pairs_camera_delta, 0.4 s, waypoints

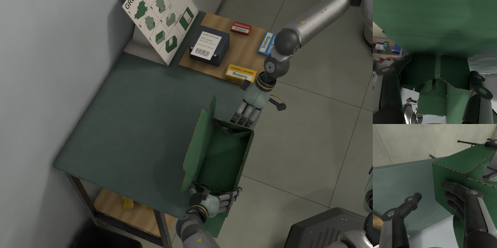R 182 -21 1685, -36 67 65, -33 56 -76, 48, tips 0 -37 145, 23 21 145, 0 28 146, -23 34 146. L 89 205 1648, 35 -36 87, -92 -29 25, 126, tips 0 82 141, 23 -56 149, 0 -70 147, -23 -76 146. Base. Camera 2371, -5 -51 -86

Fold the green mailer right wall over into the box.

R: position x=-5 y=+12 z=+1 rotation rx=+0.8 ry=+0.9 rz=+0.1 grip=+20 thumb thumb_x=+0 thumb_y=-1 thumb_z=+0 index index_x=+0 index_y=+39 index_z=+0 middle middle_x=+0 middle_y=+20 middle_z=+1 ring ring_x=+0 ring_y=+5 ring_z=+0 | L: position x=+9 y=-7 z=+5 rotation rx=+0.3 ry=+0.5 rz=+1.8 grip=-7 thumb thumb_x=+0 thumb_y=-25 thumb_z=+9 index index_x=+0 index_y=+0 index_z=+0 middle middle_x=+0 middle_y=+11 middle_z=+3 ring ring_x=+0 ring_y=+12 ring_z=+5 | base forward=+0 left=+0 turn_left=+0.0
